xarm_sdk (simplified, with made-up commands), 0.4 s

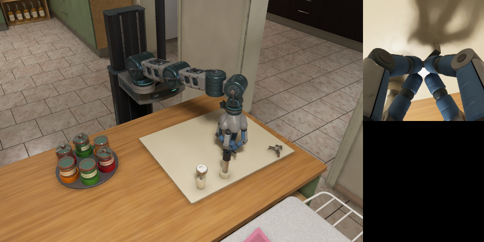R 736 -1 72, 4 0 -100, 88 47 3, 11, tips 0 -15 156, 15 0 156, 0 16 156, -15 0 156. Base. Camera 1381 -676 847, -67 46 -58, 56 83 0
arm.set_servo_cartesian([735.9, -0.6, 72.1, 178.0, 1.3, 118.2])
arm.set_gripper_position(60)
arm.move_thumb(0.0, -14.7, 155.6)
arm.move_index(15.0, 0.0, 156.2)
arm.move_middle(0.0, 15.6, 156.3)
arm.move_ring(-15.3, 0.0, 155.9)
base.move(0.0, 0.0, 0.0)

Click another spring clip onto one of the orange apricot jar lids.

arm.set_servo_cartesian([676.1, -81.0, 93.9, 178.1, 1.1, 120.7])
arm.set_gripper_position(0)
arm.move_thumb(0.0, 2.3, 145.6)
arm.move_index(-13.1, 0.0, 137.7)
arm.move_middle(0.0, -12.5, 137.0)
arm.move_ring(12.8, 0.0, 137.4)
base.move(0.1, -0.1, 0.0)
